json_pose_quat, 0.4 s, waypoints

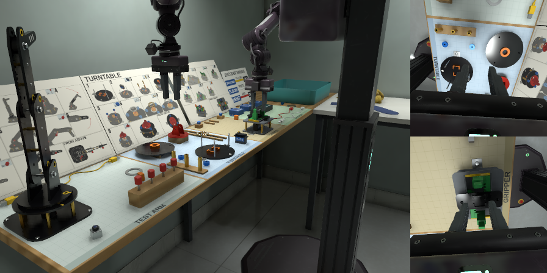R 284 -117 101, 0 0 -100, -100 0 0, 35. L 383 333 214, -1 0 -100, 100 0 -1, 34. Base. Camera -246 1094 387, 53 -79 -30, -84 -55 -1
{"right": {"position": [0.284, -0.117, 0.101], "rotation": [0.001, -0.708, 0.706, 0.001], "gripper": 0.035}, "left": {"position": [0.383, 0.333, 0.214], "rotation": [0.002, -0.708, -0.706, 0.002], "gripper": 0.034}, "base": [0.000, 0.000, 0.000]}

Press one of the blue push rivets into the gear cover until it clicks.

{"right": {"position": [0.345, -0.093, 0.123], "rotation": [0.000, -0.709, 0.706, -0.003]}, "left": {"rotation": [0.001, -0.708, -0.706, 0.002]}}
